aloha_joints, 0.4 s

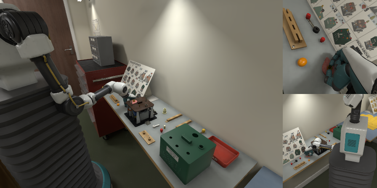R joints 3 5 89 8 -55 -6, 466 -253 800, 0 0 -100, 100 8 0, 4, tips 17 32 106, 18 59 107, 6 43 74, -10 40 66, -21 40 59. Torso joints 455. Base. Camera -242 -775 1333, 78 45 -44, 48 -87 -3
[0.056, 0.086, 1.546, 0.145, -0.956, -0.100, 0.04, 0.017, 0.032, 0.106, 0.018, 0.059, 0.107, 0.006, 0.043, 0.074, -0.010, 0.040, 0.066, -0.021, 0.040, 0.059, 0.455, 0.000, 0.000, 0.000]

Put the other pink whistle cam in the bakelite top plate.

[0.053, 0.086, 1.561, 0.143, -0.968, -0.097, 0.01, 0.019, 0.041, 0.102, 0.020, 0.050, 0.103, 0.006, 0.044, 0.068, -0.010, 0.040, 0.060, -0.021, 0.040, 0.055, 0.455, 0.000, 0.000, 0.000]
